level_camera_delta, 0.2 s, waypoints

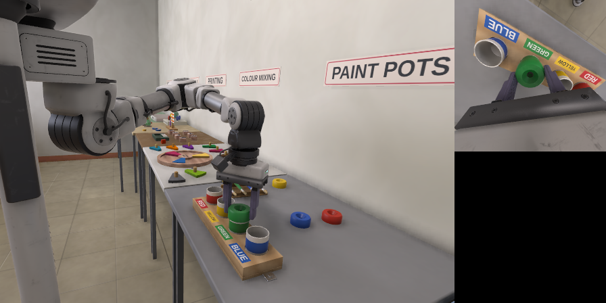R 43 271 541, 0 100 0, -90 0 43, 54. Base. Camera 1130, 1 23 97, 100 -5 0

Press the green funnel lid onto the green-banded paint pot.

R500508500500500500494 B500500500
